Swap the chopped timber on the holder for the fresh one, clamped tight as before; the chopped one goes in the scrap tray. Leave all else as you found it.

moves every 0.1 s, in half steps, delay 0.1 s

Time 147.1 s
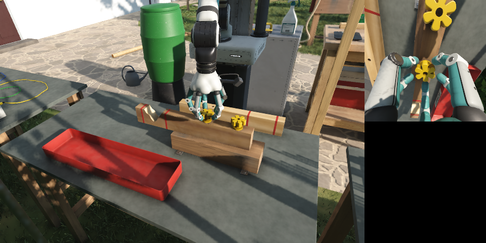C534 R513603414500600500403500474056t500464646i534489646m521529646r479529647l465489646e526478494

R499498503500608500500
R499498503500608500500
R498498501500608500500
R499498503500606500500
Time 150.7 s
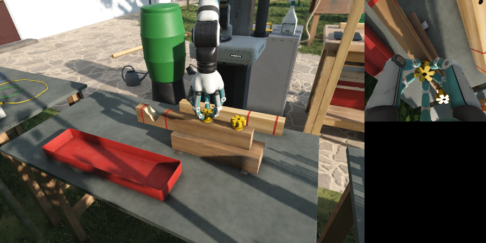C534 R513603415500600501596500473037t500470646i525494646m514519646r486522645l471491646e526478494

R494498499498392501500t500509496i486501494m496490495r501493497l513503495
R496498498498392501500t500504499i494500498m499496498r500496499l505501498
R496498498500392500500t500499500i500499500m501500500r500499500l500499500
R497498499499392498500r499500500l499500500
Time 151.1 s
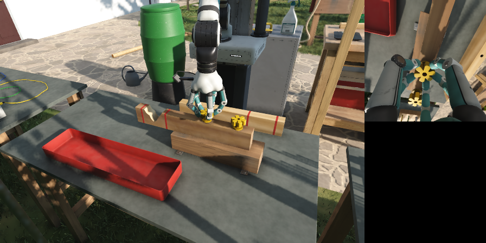C534 R513603415500600501587500550038t500470646i525494646m514520646r486522645l470491646e526478494

R497498499497394499500t500499500i500499500m501500500r499500500l499500500
R497498499498448501500t500499500i500499500r499500500l499500500
R500498500498532501500t500497500i502499500m502501500r498501500l498499500
R500500500500590500500t500495500i506497500m505504500r495504500l496498500
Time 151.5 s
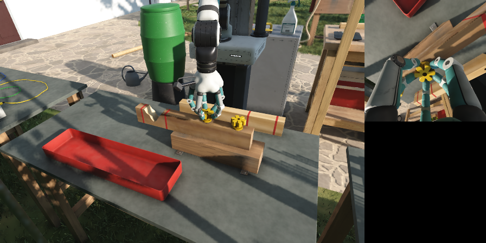C534 R513603414499600501551500586041t500468646i527494647m515522646r486524645l468490646e526478494

R498498501500608500500t500496500i509495500m507509500r492505501
R498498501500610500500t500498500i507496500r491505501l498499500
R499498503498608501500i504497500m504507500
R499498503498608501500i501499500m501502500r499501500l501500500
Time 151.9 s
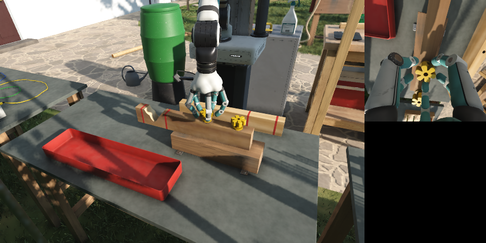C534 R513603414500600501597500525056t500464646i534490647m521529646r478529646l465489646e526478494

R499498503500608500500
R499498503499606498500m499499500r502499500
R499498503500606500500m499499500
R498498504500608500500
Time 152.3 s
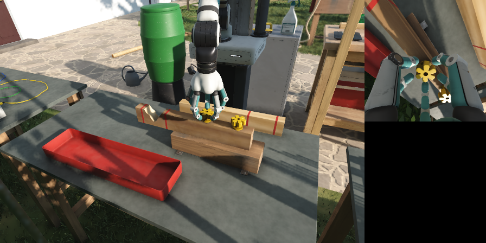C534 R513603414500600500581500441057t500464646i535489647m522530646r479530646l466489646e526478494

R498498501500608500500
R498498501500608500500
R499498503500608500500
R499498503500606500500
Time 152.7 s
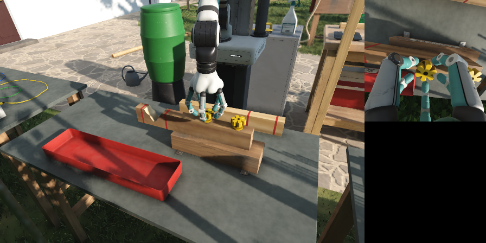C534 R513603414500600500523501403056t500464646i535489647m521530646r479529646l466489646e526478494

R499498503500606500500
R499498503499608498500
R499498503499608498500
R498498504500608500500
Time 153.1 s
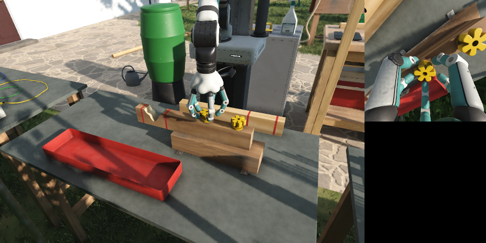C534 R513603414501600500439500421056t500464646i535489647m521530646r479529646l466489646e526478494

R499498503500608500500
R499498503500606500500
R499498503500606500500
R499498503500608500500
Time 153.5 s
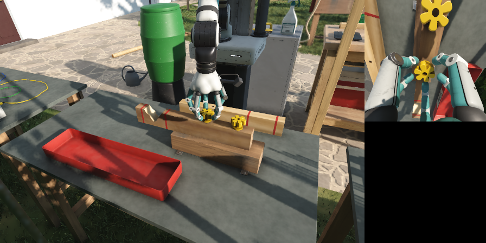C534 R513603414500600500402500478056t500464646i535489647m521530646r479529646l466489646e526478494

R499498503500608500500
R499498503500608500500
R499498503500608500500
R499498503500606500500
